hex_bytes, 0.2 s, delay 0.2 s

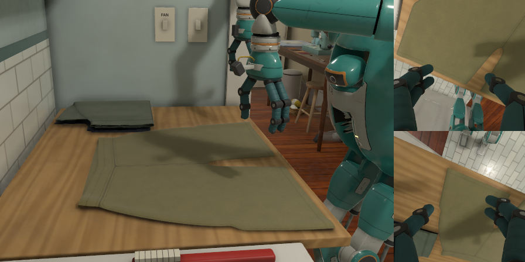R 145 216 1186, 0 100 1, 54 1 -84, 87, tips 0 -53 145, 12 51 146, -12 51 146. L 143 255 816, 1 100 0, -53 1 85, 87, tips 0 52 146, 12 -51 146, -12 -51 146. Base. Camera 412, 1 33 94, 100 -2 0

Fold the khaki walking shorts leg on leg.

8008008008008008004FA8008008008008008008008008008008008008008008004FA8008008008008008008008008008A896C6FD
